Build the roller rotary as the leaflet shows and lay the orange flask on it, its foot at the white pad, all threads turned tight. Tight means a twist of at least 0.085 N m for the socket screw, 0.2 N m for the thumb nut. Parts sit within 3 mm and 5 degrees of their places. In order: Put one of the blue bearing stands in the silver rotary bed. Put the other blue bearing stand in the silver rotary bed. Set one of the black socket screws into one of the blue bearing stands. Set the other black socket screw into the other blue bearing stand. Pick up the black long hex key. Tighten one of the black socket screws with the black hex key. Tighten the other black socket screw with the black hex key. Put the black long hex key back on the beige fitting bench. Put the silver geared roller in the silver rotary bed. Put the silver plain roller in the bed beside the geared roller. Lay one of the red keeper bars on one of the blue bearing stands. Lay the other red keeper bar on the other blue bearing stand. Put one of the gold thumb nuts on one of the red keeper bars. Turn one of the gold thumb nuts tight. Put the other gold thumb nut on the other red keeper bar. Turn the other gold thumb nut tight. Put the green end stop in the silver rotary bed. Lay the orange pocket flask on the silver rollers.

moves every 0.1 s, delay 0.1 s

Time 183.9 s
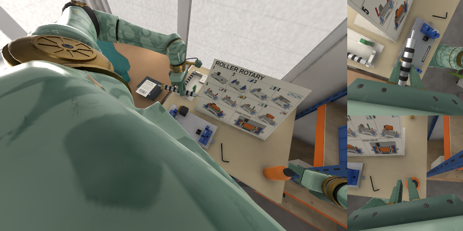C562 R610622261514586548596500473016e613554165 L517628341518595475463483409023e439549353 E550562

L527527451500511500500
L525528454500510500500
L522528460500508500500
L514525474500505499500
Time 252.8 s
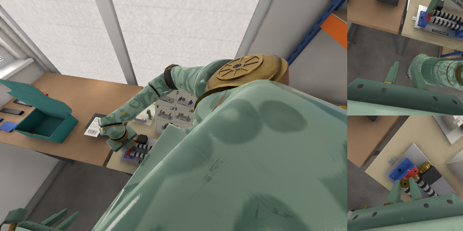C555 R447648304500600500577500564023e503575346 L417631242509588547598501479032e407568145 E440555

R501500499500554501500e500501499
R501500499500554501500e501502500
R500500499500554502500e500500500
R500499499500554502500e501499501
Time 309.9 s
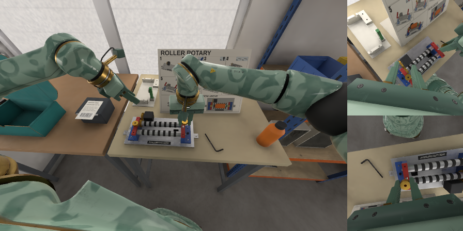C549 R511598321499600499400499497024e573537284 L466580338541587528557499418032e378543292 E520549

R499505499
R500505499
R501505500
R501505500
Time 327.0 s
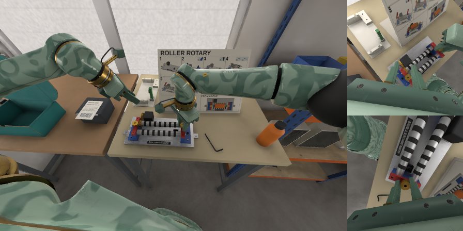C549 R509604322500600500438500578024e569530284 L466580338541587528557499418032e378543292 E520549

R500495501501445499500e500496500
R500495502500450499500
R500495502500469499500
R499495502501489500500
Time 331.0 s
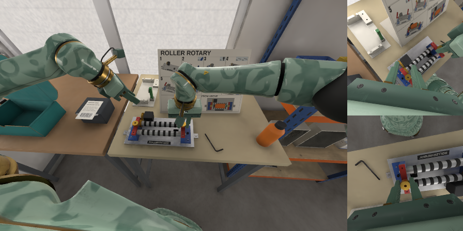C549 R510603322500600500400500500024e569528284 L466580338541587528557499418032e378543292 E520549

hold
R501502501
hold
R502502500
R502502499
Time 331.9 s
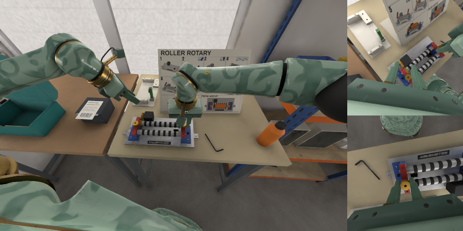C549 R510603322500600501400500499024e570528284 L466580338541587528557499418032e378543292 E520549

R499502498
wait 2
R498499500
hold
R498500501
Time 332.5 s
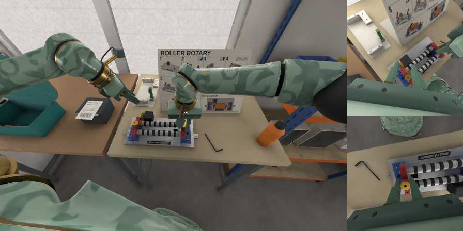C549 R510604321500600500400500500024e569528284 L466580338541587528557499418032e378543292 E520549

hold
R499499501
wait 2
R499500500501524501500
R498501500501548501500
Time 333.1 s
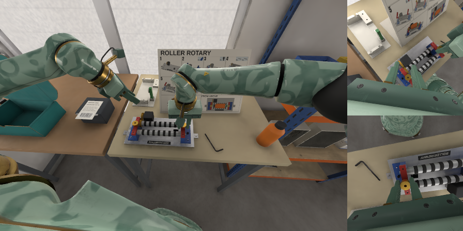C549 R510604321500600500400500504024e569529284 L466580338541587528557499418032e378543292 E520549

R498501500500557501500
R497500501501557501500
R498500501501557501500
R498500501501557502500
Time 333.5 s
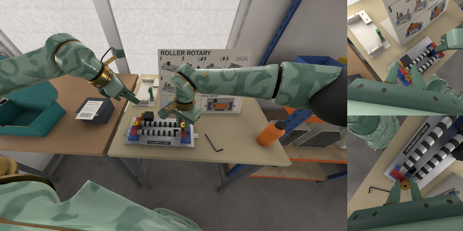C549 R510604321501600500430501571024e569530284 L466580338541587528557499418032e378543292 E520549

R498500502501558501500e502511500
R498500502502558501500
R499500502502557501500
R499500502502557501500
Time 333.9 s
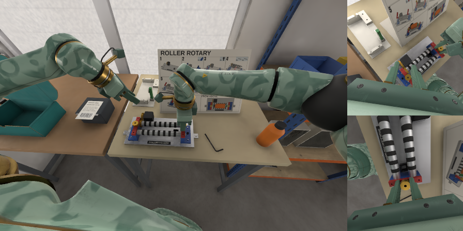C549 R509604322501600499521500598024e569535285 L466580338541587528557499418032e378544292 E520549

R500500502502557501500
R500500502502557501500
R501500501502557501500
R501500501502557501500
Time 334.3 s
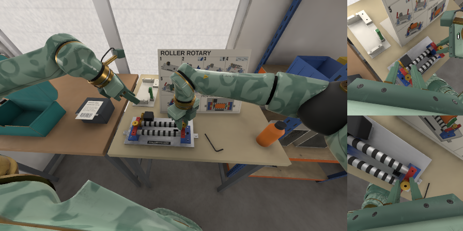C549 R510604323500600499582500557024e570537285 L466580338541587528557499418032e378543292 E520549

R502501500501557501500
R502501500501558501500e504514499
R502501499501558500500
R501501499501557500500
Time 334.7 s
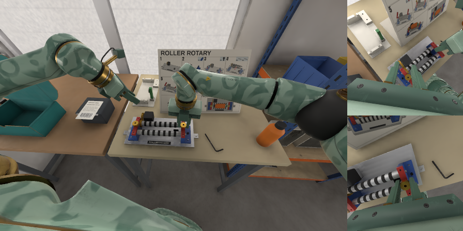C549 R511604323500600500596500473024e571542284 L466580338541587528557499418032e378543292 E520549

R501501498501557501500
R501501498501558501500
R501501497500558501500
R500501497500557501500e501518497
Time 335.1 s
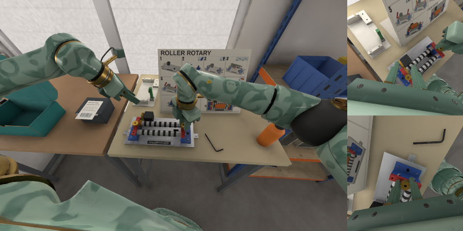C549 R511604323500600500541500409024e572546284 L466580338541587528557499418032e378543292 E520549

R500500497501557501500
R499498497501553501500
R499498497500533500500
R499498498500512500500
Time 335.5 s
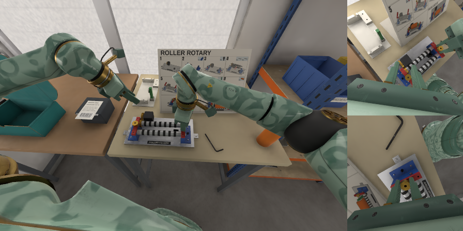C549 R511604322500600500459500409023e572553282 L466580338541587528557499418032e378543291 E520549

hold
hold
R500500499500475500511
R500501500499452500500
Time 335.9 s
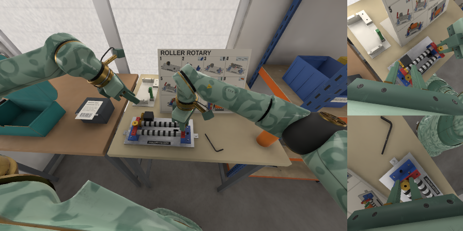C549 R511604322500600500449500414023e572553282 L466580338541587528557499418032e378543291 E520549

R500501501499444500500
R500499503500443500500
R500498502500444499500
R500499501500444499500
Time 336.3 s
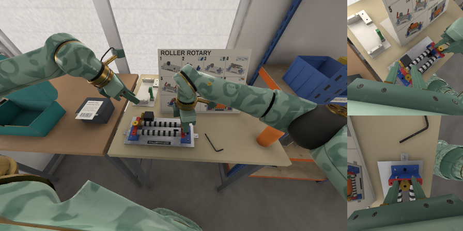C549 R511604322500600500525500403034e572548283 L466580338541587528557499418032e378543291 E520549

R499499501499444500500e498491501
R499499501499444500500
R498499501499444500500
R498499500500444499500
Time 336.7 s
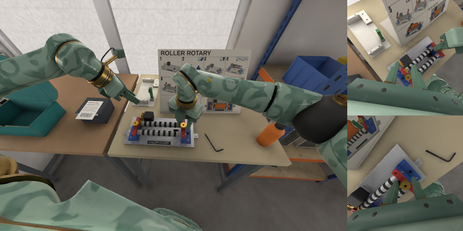C549 R511604323500600500589500455034e572543284 L466580338541587528557499418032e378544292 E520549

R498499500500444499500
R498499499499444500500
R498499499499444500500
R498499499500444499500
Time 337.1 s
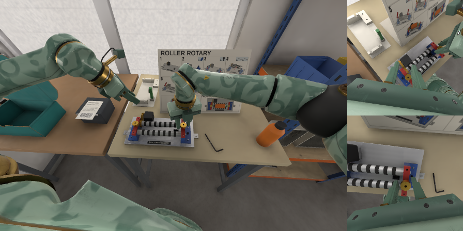C549 R510604323500600500588500548034e570537284 L466580338541587528557499418032e378544292 E520549

R499499498500445499500e500496500
R499500498499445500500
R500500498499444500500
R500499498500444499500
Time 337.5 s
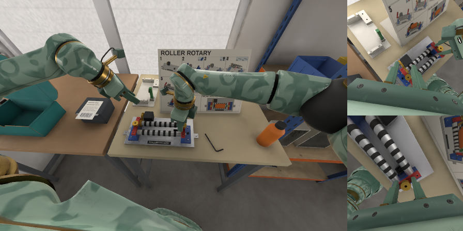C549 R509604322500600500533500595034e570535285 L466580338541587528557499418032e378543292 E520549

R500499497500444499500
R500499498499444499500
R502499498499444499500
R502499498499444499500
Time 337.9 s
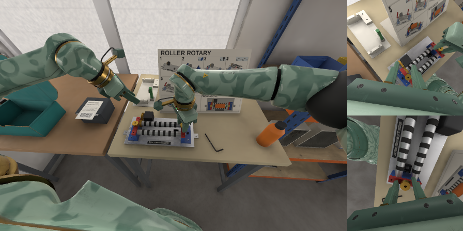C549 R509604322500600500441500581034e569530284 L466580338541587528557499418032e378543292 E520549

R502499499499444499500
R501499499499444499500
R502500499499444499500
R502500499499448499500
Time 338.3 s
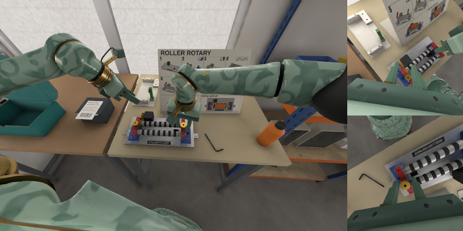C549 R510604321500600500400500508034e569527284 L466580338541587528557499418032e378543292 E520549

R501499500500468500500
R500499500500489500500
hold
hold
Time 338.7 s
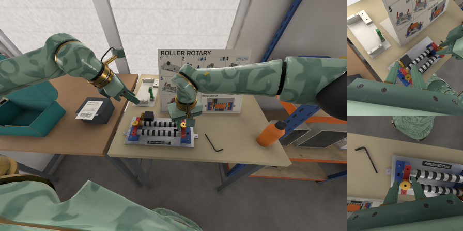C549 R510604321500600500405500469034e569527284 L466580338541587528557499418032e378543292 E520549

R500500499500524500467e503506500
R499500499501548501500
R498500500501556501500
R498500500500556501500
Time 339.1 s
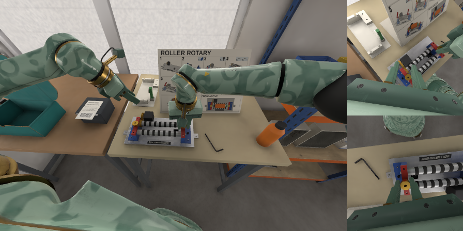C549 R510604321500600500401500515024e569529284 L466580338541587528557499418032e378543292 E520549

R498500501501556501500
R498500501501556501500
R498500501501556501500
R498500502502556501500
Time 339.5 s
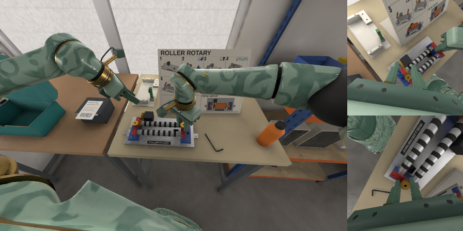C549 R509604321501600499446501584024e568531284 L466580338541587528557499418032e378543292 E520549

R499500502502556501500
R499500502502556502500
R500500502502556501500e504511500
R500500502502555501500
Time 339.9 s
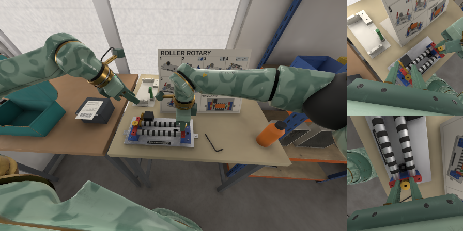C549 R509604322500600499518501598024e569533285 L466580338541587528557499418032e378543292 E520549

R500500502501556501500
R501500501501556501500
R501501501501556500500
R501501501501556500500
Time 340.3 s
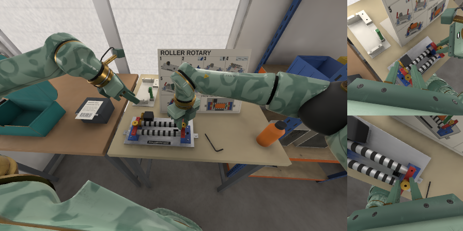C549 R510604323500600500586500551024e570537284 L466580338541587528557499418032e378543292 E520549

R502501500502556501500
R502501500501556501500
R502501499501556501500e502514499
R501501499501556500500
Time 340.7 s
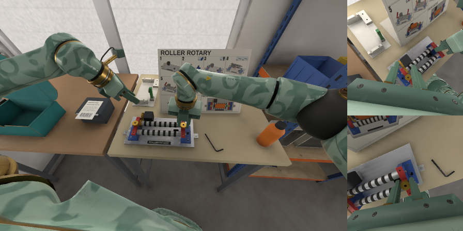C549 R511604323500600500591500459023e572543284 L466580338541587528557499418032e378543292 E520549

R501501498501556501500
R501501498501556501500
R501501497500556501500
R500501497501556501500
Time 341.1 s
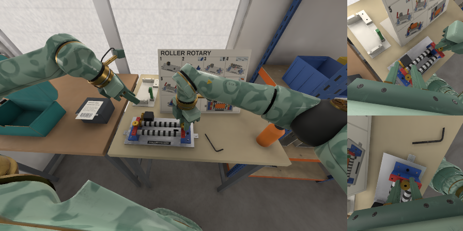C549 R511604323500600500539500408023e572547284 L466580338541587528557499418032e378544292 E520549

R500501497501556501500
R499501497501552501500
R499501497500532500500
R500501498500511500500
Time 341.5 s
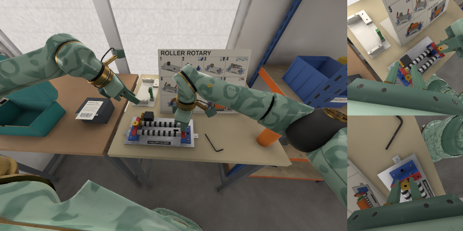C549 R511604322500600500458500409023e572552283 L466580338541587528557499418032e378543292 E520549

hold
hold
R500501499499476499510e499498501
R500501500499452499500
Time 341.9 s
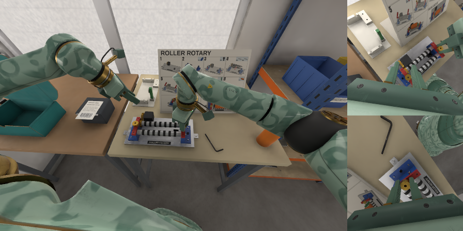C549 R511604322500600501449500414023e572553283 L466580338541587528557499418032e378544292 E520549

R500501501499443499500
R500500501499442499500
R500500501499443499500
R499499502500444500500
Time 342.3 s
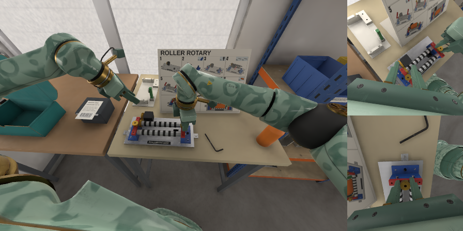C549 R511604322500600500525500403034e572548284 L466580338541587528557499418032e378543292 E520549

R499499501500444500500
R499499501500444499500
R499499501499444499500
R498499500499444499500e496492501
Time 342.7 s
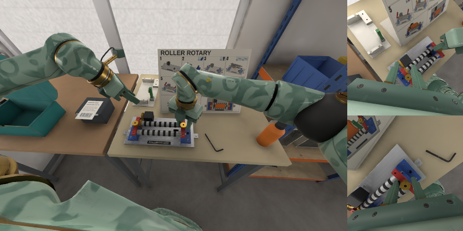C549 R510604323500600500589500455033e571542284 L466580338541587528557499418032e378543292 E520549

R498498500499444500500
R498499499499444500500
R498499499500444500500
R498500499500444500500
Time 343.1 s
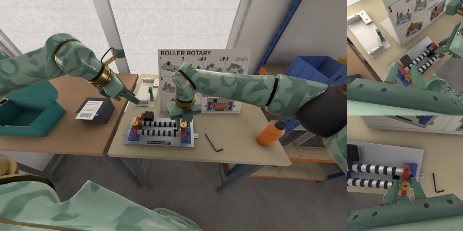C549 R510604323500600500588500548033e570537284 L466580338541587528557499418032e378543292 E520549

R499499498500444499500
R499499498499445499500
R499499498499445499500
R500500498499444500500e500496500
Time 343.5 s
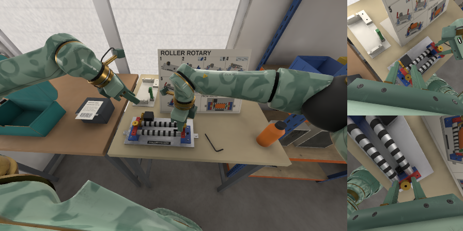C549 R509604322500600500523500597033e569533285 L466580338541587528557499418032e378543292 E520549

R501499497499444500500
R501499498500444499500
R501499498500444499500
R501500498499444499500
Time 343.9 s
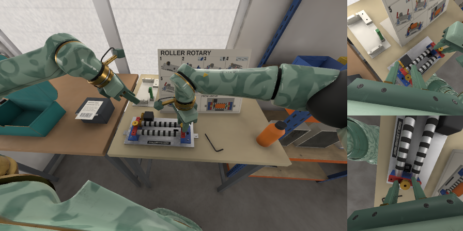C549 R509604322500600500450500587033e569531284 L466580338541587528557499418032e378543292 E520549

R502499499499444499500
R502499499499444499500
R502499499499444499500
R502499499499448499500
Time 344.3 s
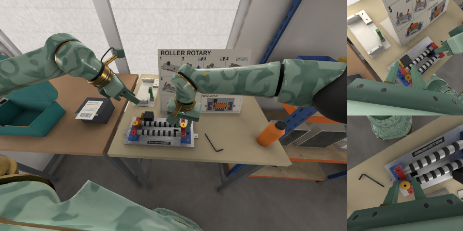C549 R510604321500600500400500508033e569527284 L466580338541587528557499418032e378543292 E520549

R501500499500468500500e502501500
R500500500500489500500
hold
hold
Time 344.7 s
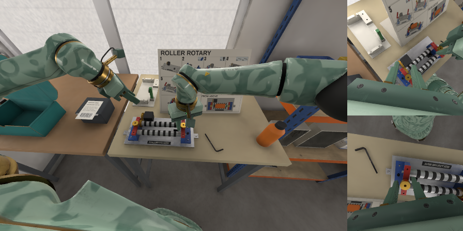C549 R510604321500600500405500469033e569527284 L466580338541587528557499418032e378543292 E520549

R499500499500524500467
R499500499501548501500
R498500500501556501500
R498499500500556501500
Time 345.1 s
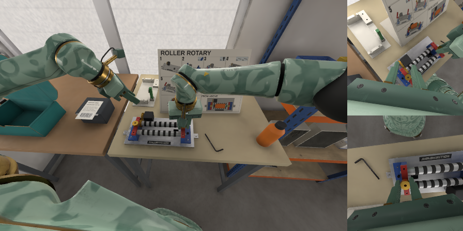C549 R510604321500600500400500504023e569528284 L466580338541587528557499418032e378543292 E520549

R498500500501556501500
R498500501501556501500
R498500501501556502500
R498500501502556502500e503511501
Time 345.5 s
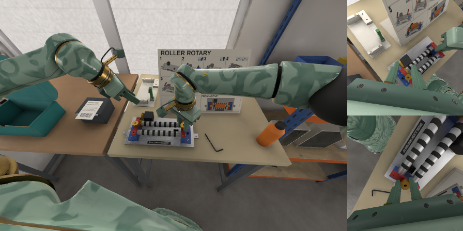C549 R510604321501600499438501578022e568530284 L466580338541587528557499418032e378543292 E520549

R498500502502556501500
R499500502502556501500
R499500502502556501500
R500500502502556501500
